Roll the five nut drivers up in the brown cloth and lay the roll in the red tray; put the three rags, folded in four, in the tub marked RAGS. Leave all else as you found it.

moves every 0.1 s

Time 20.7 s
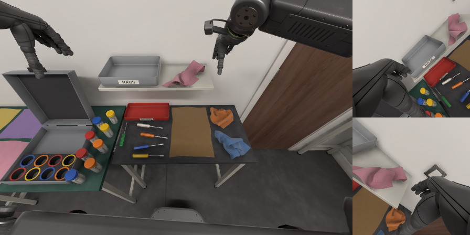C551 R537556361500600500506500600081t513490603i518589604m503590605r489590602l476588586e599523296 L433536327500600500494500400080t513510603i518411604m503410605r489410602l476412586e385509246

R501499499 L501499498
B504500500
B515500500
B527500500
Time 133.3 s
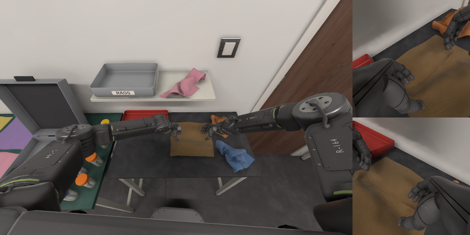C551 R543662353462589476481518597042t512512605i518567606m503567606r489568602l477569592e592560305 L505659350531591472482477404044t512489605i518432605m503432605r489432603l477430592e425590304

R495499488507502495500t500493500i500507500m500507500r500506500l500507500e501496500 L503499488507499504500t500507500i500493500m500494500r500493500l501496500
R496498488507502495500t500499500i500502500m500502500r500501500l500501500 L503499488507499504500t500502500i500498500m500498500r500498500l500498500
R497499487506502495500t500494500i500507500m500507500r500506500l500505499 L503500488507499504500t500507500i500493500m500493500r500493500l500494498
R497499486506501494500t500497500i500502500m500502500r500502500l500501500e502499499 L504500488507499504500t500503500i500498500m500497500r500498500l500497499
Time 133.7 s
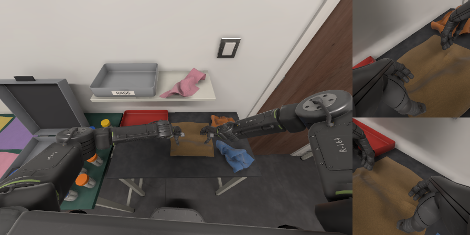C551 R541661349467593485485510598052t512507605i518572606m503572606r489572602l477573592e593558304 L506659346526595481484485402054t512494605i518427605m503427605r489427603l477425592e424592303

R497499486505501494500t500492500i499507500m500507500r500508500l500507498e502500499 L504500488507499504500t500508500i500493500m500493500r500493500l500493497
R497499486505501494500t500497500i499502500m500502500r500503500l500504499 L503500488507499504500t500503500i500497500m500497500r500497499l500498499
R497498485505502494500t500493500i500507500m500507500r500507500l500507497 L503501488507499504500t500507500i500492500m500492500r500492499l500494497
R498497484505502493500t500496500i500504500m500504500r500503500l500504498 L503501488507500504500t500503500i500496500m500496500r500496500l500497499
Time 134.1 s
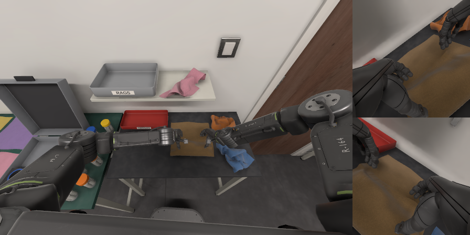C551 R541661344474596492487505599064t512501605i517578606m503578606r489579602l477579590e594557304 L508660343522597490486493401067t512501605i518421605m503421605r489420602l477420589e425594301

R498496484505501493500t500492499i500508499m500509499r500508500l500507497e501502499 L504501488507500504500t501508499i500494500m500492500r500492500l500493497
R499496485505501493500t500491498i500508498m500510499r500507500l500507496 L503501489507499504500t501507498i500493499m500492500r500492500l500494497
R499498489r500507500 L502500492r500494500
R499499494i500504499r500505500 Lt500503499
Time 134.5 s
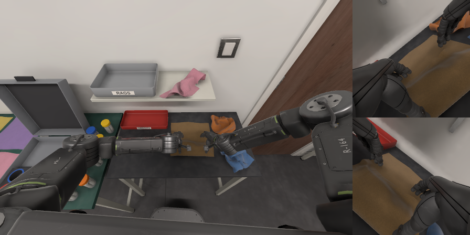C551 R541660340482598498489500599081t512491603i518587604m503589605r489587603l477587586e594558304 L509660340517598498487500401080t513509603i518412605m503411605r489411602l477412586e426597300

hold
Rl500499501
Rl500499501
Rl500500501
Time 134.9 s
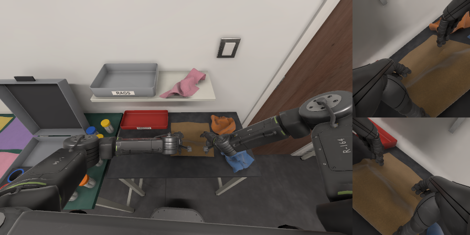C551 R540660339482598498489500599081t512489603i518589604m503590605r489590602l477588586e594558304 L509660339517599498487500401080t513510603i518412605m503410605r489410602l477412586e427597300

hold
hold
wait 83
Lt500502500i500497499
Lt500508497i500490495m500494497r500497498
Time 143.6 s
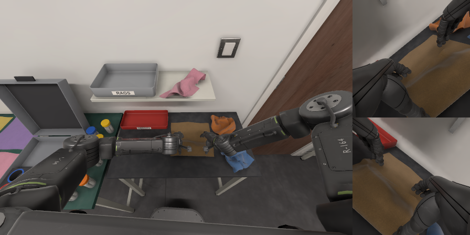C551 R540660339482598498489500599081t512489603i518589604m503590605r489590602l477587586e594558304 L509660339517599498487500401080t513511603i518411604m503410605r489410602l477412586e427597300

Lt500514492i500484491m500488493r500491495l499495496
Lt499516489i500484489m500482488r500485491l498489491
Lt498513489i500485488m500488490r500485490l498486488
Li500493493m500490492l498486486
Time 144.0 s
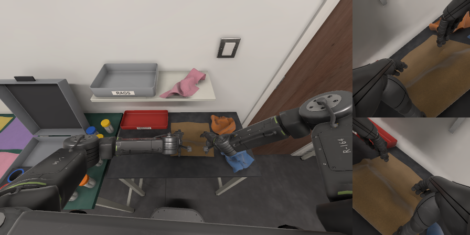C551 R540660339482598498489500599081t512489603i518589604m503590605r489590602l477587586e594558304 L509660339517599498487500401080t512528593i518395595m503394595r489397594l476404580e427597300

Li500495495r500492493
Lt502502498
Lt502501499
hold
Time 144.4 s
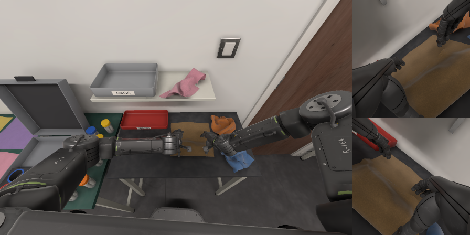C551 R540660339482598498489500599081t512489603i518589604m503590605r489590602l477587586e594558304 L509660339517599498487500401080t513531589i518390590m503389591r489389587l474396571e427597300

hold
Rt501499500i500502499
Rt501493497i500509496m500505498r500502498l500502499
Rt500486493i500516491m500512493r500508495l499506496
Rt499484489i500517488m500515490r501514491l499511492
Rt498487490i500513490m501515489r501515490l498513489
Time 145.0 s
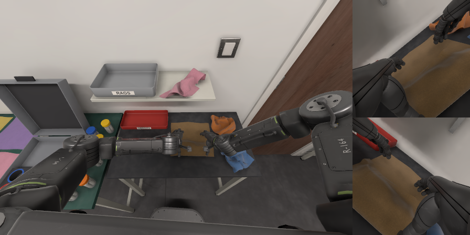C551 R540660339482598498489500599081t513477597i518603596m503600599r489598598l476592583e594558304 L509660339517599498487500401080t513531589i518390590m503389591r489389587l474396571e427597300

Rt500493493m501511492l498513488
Rt501496496i500503497m500506495r500508493l499508492
hold
Rt501500500i500497502m500498501r500499500l500500499 Lt500499501i500502501m500502501r500501501l501502502
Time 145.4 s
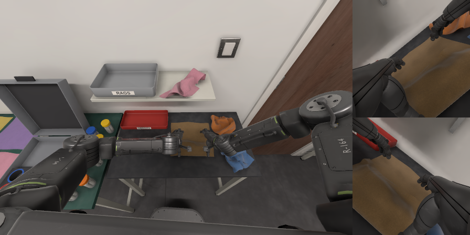C551 R540660339482598498489500599081t513469590i518610590m503611591r490610589l475604572e594558304 L509660339517599498487500401080t513531589i518390590m503389591r489389587l474396571e427597300

R500501499t500501501i500498502m500499501 L500502499t500498502i500501501m500501501r500504504
R500505498t500504503i500497502m500498501r500494505l501497503e502507498 L500505499t500496503i500503502m500502501r500507506l501503504
R500507498t500503502i500497502m500497502r500498502l500500501e504511496 L500507499t500498502i500503502m500503502r500502502
R500508498t500505504i500494504m500495504r500496503l501499502e503514496 L500508498t500496504i500505504m500505504r500505504l501502502
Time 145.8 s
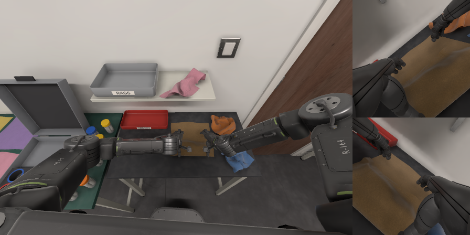C551 R540662339482598498489500599081t513472592i518607592m503608592r490605592l475602574e595560303 L509662339517599498487500401080t513528591i518393592m503391592r489394592l476399575e427598299

R500508498i500496504r500496503l501498503e503512496 L500508498t500492506r500506504l501504504
R500508498t500503503i500495504m500495504r500496503l501495505e504513495 L499508498t500496503i500504504m500505504l501504504
R499509498t500507505i500496503m500494505r500496503e503514495 L499508499t500494504i500508506m500505504r500506504l500505504
R499508498t500508505i500494504r500496503l500496504e503513495 L499508498t500494504i500505504m500505504r500505503l500504503
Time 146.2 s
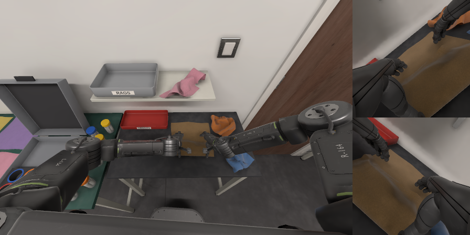C551 R540665339482598498489500599081t513477596i518601597m503602598r490601595l476598578e596564301 L509665339517599498487500401080t513522596i518398597m503397597r489400596l477404580e428599299

R500506498i500494504m500495504r500496503l500496504e501510497 L500506499i500507504m500505503r500504503
Rt499500500m500495503r500496503e501505498 L499503499t499500500m500505503
Rt500499500 Lt500501500
Rt500501500 Lt500499500m501500500
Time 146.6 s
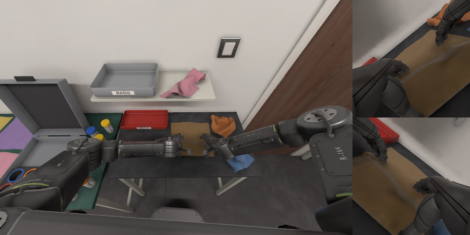C551 R540667339482598498489500599081t512481599i517595601m503596602r490596599l476594581e597567300 L509667339517599498487500401080t513519599i518405600m503403601r489404599l477407581e428600298

Rt500501500i500498500m500499500 L500500499t500496501i500503501m500501500
Rt500499499i500499500l500499500 Lt500499501i500501501m500501501
R499502499501500500500t500501500m500499500 L500502499501500500500t500498501m500501501
R499506498503500500500t500505502i500497501m500498500r499499501l500499501e502512495 L500506499503500500500t500501499i500498499r500502501l500501501
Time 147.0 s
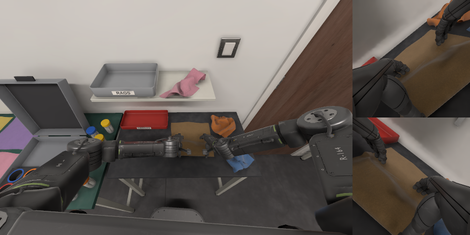C551 R540667339482598498489500599081t513482599i517594601m503595602r490596599l476593582e597567300 L509667339517599498487500401080t513517600i518406601m503404602r489404599l477407581e428600298

R499509498t500502502i500500501m500499501e503516493 L500509499t500498500i500501500m500502501
R500510498t500501501i500501500r500498501l500498502e503516493 L499509499t500499501i500501501
R500508498t500498499m500501500e502513494 L499508499t500499501i500501501m500501500l500502501
R500506499t500503501i500498501m500499500r500496502l500497502e502512494 L500506499t500501500m500501500r500501500l500501501
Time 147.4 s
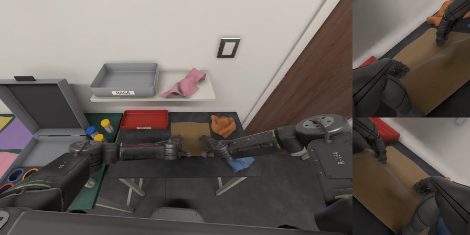C551 R540670339482598500489498599081t513485601i517594602m503594603r490594600l476591583e598572298 L509670339517599500487502401080t513515601i517406602m503406603r489406600l477408583e429601297

R500504499t500507502i500495502m500498500e502509495 L500504499t500496502i500504502m500504502r500503502l500503502
R499502497t500502502i500497502m500497502r500496502l500497502e502506496 L500502498m500501500r500506502l500505504
Rt500502502i500496502m500497502r500497501l500497502e503506495 L499500497t500499500i500502501r500501501l500503502
R499500496t500502501i500496502m500497502r500497500 L499500496t500496502i500505502m500504502r500504501l500503502
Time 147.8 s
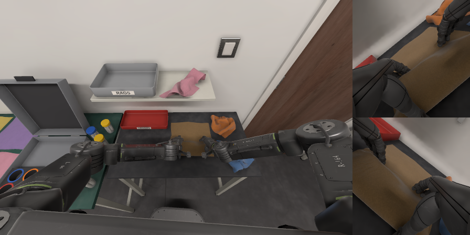C551 R540672338482598501489497599081t512487602i517591604m503592604r489590602l476588586e599575296 L509672339517599500487503401080t513512602i517409603m503407603r489410602l477412586e429602296

R500500496t500505502i500495502m500496501r500496500l500497502e504506494 L499500496t500496502m500503503r500504500l500502501
R500499496t500505502m500496501r500496500e504506494 L500500496t500497502i500505502m500504502
Rt500503501i500496500m500495500r500496500l500497502 L500499496t500496501i500504501m500505500r500505500
R499499497t500505501i501500500m500499500r500496500l501497502 Lt500497501i500504501m500505500r500504500l500501501
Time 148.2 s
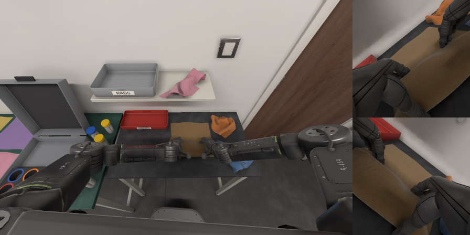C551 R540672337482598500489497599081t513492604i517585606m504587605r490585602l476585587e601577294 L509672338517599500487503401080t513509604i517412605m503412605r489414602l477414587e429602296

R499500497t500509502i500499500m500499500 L499500497t500495501i500506501m500505500r500505500l500504502
R499500496t500514502i500497501m500498500 L499500497t500492501i500507501m500506501r500504500l500505503
R500499496t500515502i500493502m500497501 L499499496t500492501m500505500r500505500l500505503
R500499496t500513501m500497501r500499500 L500499496t499497501i500502501m500505500r500505501
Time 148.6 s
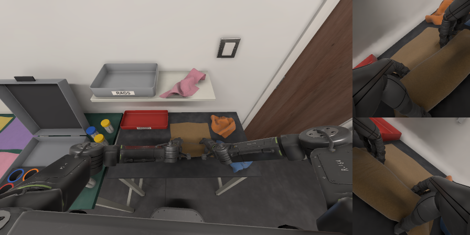C551 R540672336482598501489497599069t512502606i518584606m504585605r490583602l477581589e601577293 L509672337517599500488503401080t514509603i517414605m503416605r489418602l476418589e429603296

Ri500494501m500497500r500498500l499500500 L500500496m500505500r500506501l500504502
R500500497t500509500m500497500 L500500496m500506500r500506501l500503501
R500500496 L500500496r500505500l500503501
Rt501506499i500497500m500498500r500498500e502503497 L499499496t499502499i501500500m500505500r500504500l500503501
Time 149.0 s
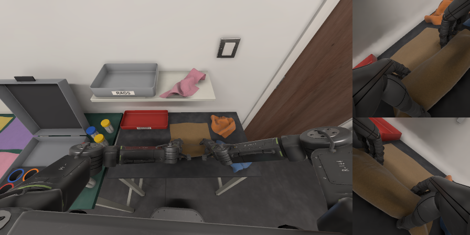C551 R540672335482598501489497599059t512510607i518580607m504582606r490581602l477580590e602577293 L509672336517599500487503401077t513508604i517416606m503421605r489424602l477424591e429603295

R499499496i499495501m500498500r500498500l500501500 L499499496m500505500r500504500l500503501
R499499496t500505499m500497500r500498500l500499500 L499500496m500505500r500505500l500504500
R499499496t500506499i500494500m500496500r500497500 Lm500505500r500505500l500504500
Ri500494500l500498501 L499500497m500505500r500505500l500504500
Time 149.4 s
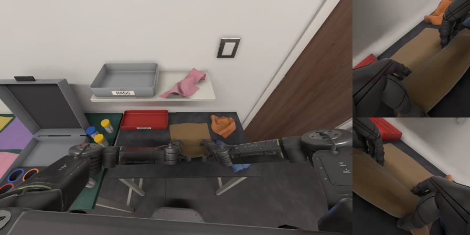C551 R540672334482598501489497599057t512510606i517579607m504581606r490579602l477579590e602578292 L509672335517599500487503401078t513511603i518415605m503426605r489429602l477429592e428603295

R500499497t501507499i500493500m500496500r500496500l500498501 L500499496m500505500r500505500l500503500
R500499496t501508499i500493500m500494500r500498500l500496502 L500499496m500505500
Rt501509498i500491499m500492500r500498500l500493501 Lm500505500
Rt500509498r500498500l500493501 Lt500496501m500502500r500498500l500499500
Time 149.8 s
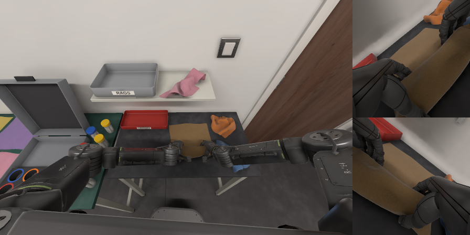C551 R540672333482598501489497599044t513516605i518572606m504574606r490576602l477574592e603578291 L509672334517599500487502401076t513512603i518415605m503430605r489433602l477432592e428603295

Rt500510497i500491498m500493499l500493500 Lt500486503i500504501r500495500l500495500
Rt500510498i500491499m500493499r500498500l500494500 Lt500480503i499507501m500502499
Rt500507499m500494499r500498500l500494500 Lt500479502i499509501m500504499
Rt500502500i500496500m500496500l500494500 Lt500485501r500500499
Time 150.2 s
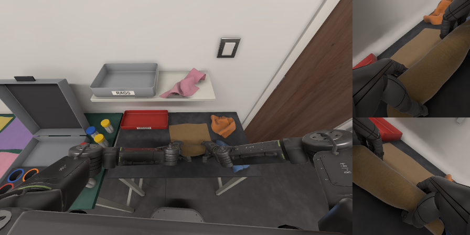C551 R540672333482598501489497599027t513525603i518563605m504566605r490574602l477567592e603578291 L509672334517599500487502401059t513498605i518420606m503432605r489429602l477427592e428603295

Rt500499501m500497500l500495500 Lt500490500i500505500m500505500r500502500l500502500
Rt500498501i500498500 Lt500492499i500504500m500505500r500503500l500504500
Rl500498500 L499499499t500493499i500504500m500505500r500504500
Rt500499500l500498500 Lt500492498i500505499m500506499r500505500l500504500
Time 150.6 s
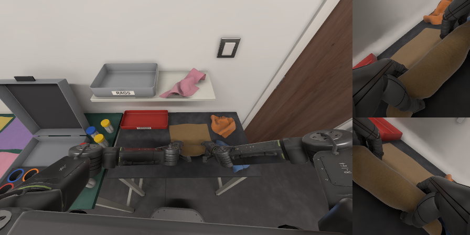C551 R540672333482598501489497599028t513522604i518562605m504563605r490573602l477561592e603578291 L509672334517599500487502401044t513488605i517427606m503436605r489431602l477430592e428603295

Lt501490498i500508499m500508499r500507500l500506500
Lt501489498i500508499m500509499r500507500l500507500
Rt499500500 Lt501489498i500509499m500508500r500508500l500508500
Rt500499500 Lt500493499m500506500r500507500l500507500
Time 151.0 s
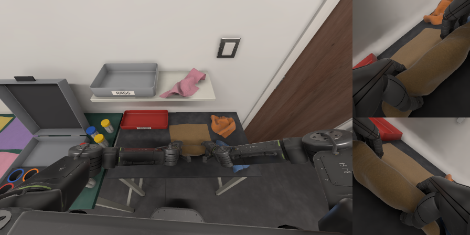C551 R540672333482598501489497599029t513521604i518562605m504563605r490573602l476559592e603578291 L509672334517599500487502401028t513480604i517434605m503445604r489440602l477438592e428603295

Lt500497500m500505501r500507500l500507500
Lt499500500r500506500l500506500
Ri500501500 Lm500504500
Lm500504499r500503500l500503500
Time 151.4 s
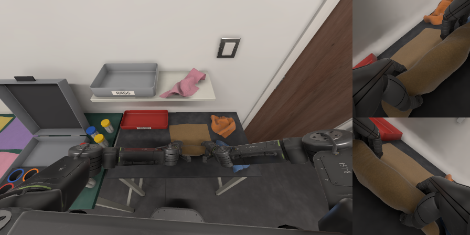C551 R540672333482598501489497599030t513520604i518562605m504563605r490573602l476559592e603578291 L509672334517599500487502401025t513481604i517438605m503449606r489447602l477446592e428603295

Lt500499500r500502500l500502500
Lt500499500r500502500
Ri500499500 Lt500500501m501502500
Ll500501500
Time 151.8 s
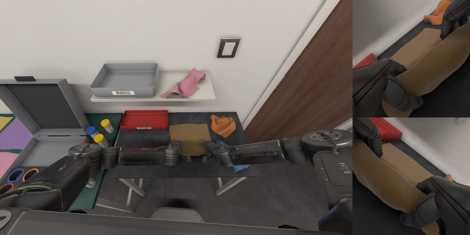C551 R540672333482598501489497599030t513520604i518563605m504563605r490573602l476559592e603578292 L509672334517599500487502401026t513483604i517438605m503450605r489450602l477448592e428603295

Lt500499500m500502500r500501500
Lt500498500m500503500l500502500
Li501501500r500501500
Lr500501500
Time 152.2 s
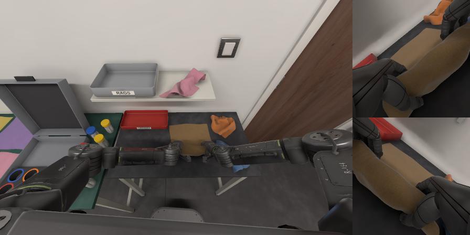C551 R540672333482598501489497599030t513520604i518562605m504563605r490573602l476559592e603578292 L509672334517599500487503401026t513483605i517438605m503451606r489450602l477449592e428603295

Lt500497499r500501500
Li500501500r500501500
Lt500496499m500503499r500501500l500501500
hold
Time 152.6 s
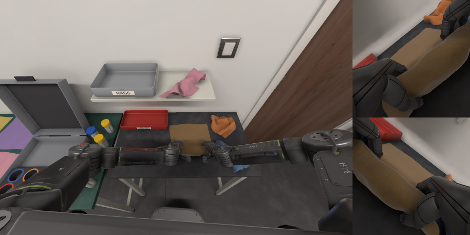C551 R540672333482598501489497599030t513520604i518562605m504563605r490573602l476559592e603578292 L509672334517599500487503401025t513483604i518439605m503451606r489451602l477450592e428603295

hold
hold
hold
hold
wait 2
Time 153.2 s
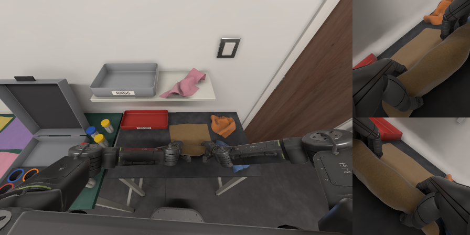C551 R540672333482598501489497599030t513520604i518562605m504563605r490573602l476559592e603578292 L509672334517599500487503401025t513483604i518439605m503451606r489452602l477451592e428603295

hold
hold
hold
hold
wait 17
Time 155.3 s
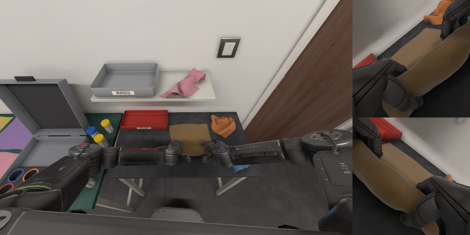C551 R540672333482598501489497599030t513520604i518562605m504563605r490573602l476559592e603578292 L509672334517599500487503401025t513483604i518439605m503451606r489452602l477451592e428603295

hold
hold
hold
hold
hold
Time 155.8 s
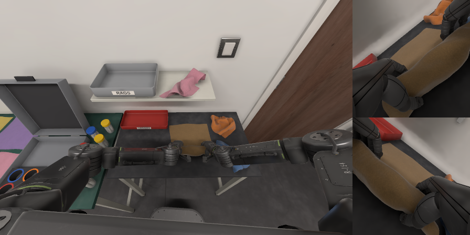C551 R540672333482598501489497599030t513520604i518562605m504563605r490573602l476559592e603578292 L509672334517599500487503401025t513483604i518439605m503451606r489452602l477451592e428603295

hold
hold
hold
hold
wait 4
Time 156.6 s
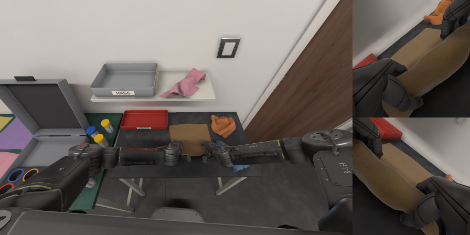C551 R540672333482598501489497599030t513520604i518562605m504563605r490573602l476559592e603578292 L509672334517599500487503401025t513483604i518439605m503451606r489452602l477451592e428603295

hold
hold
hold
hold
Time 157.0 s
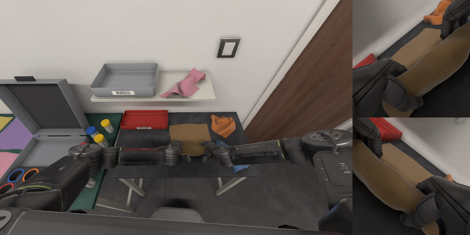C551 R540672333482598501489497599030t513520604i518562605m504563605r490573602l476559592e603578292 L509672334517599500487503401025t513483604i518439605m503451606r489452602l477451592e428603295

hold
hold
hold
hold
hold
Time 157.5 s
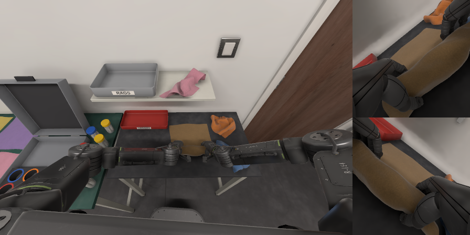C551 R540672333482598501489497599030t513520604i518562605m504563605r490573602l476559592e603578292 L509672334517599500487503401025t513483604i518439605m503451606r489452602l477451592e428603295

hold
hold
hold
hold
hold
